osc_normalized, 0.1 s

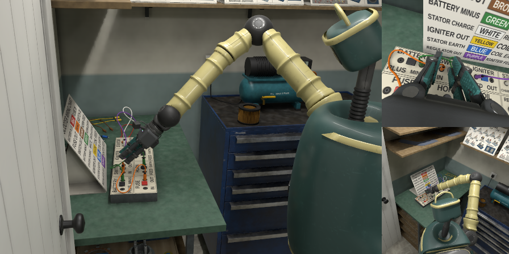R 833 7 117, 60 37 -71, 53 -85 0, 26. Base. Camera 31 1132 813, 39 -84 -38, -90 -44 4

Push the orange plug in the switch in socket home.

[0.012, 0.005, -0.026, 0.000, 0.000, 0.000, 0.54, 0.000, 0.000, 0.000]
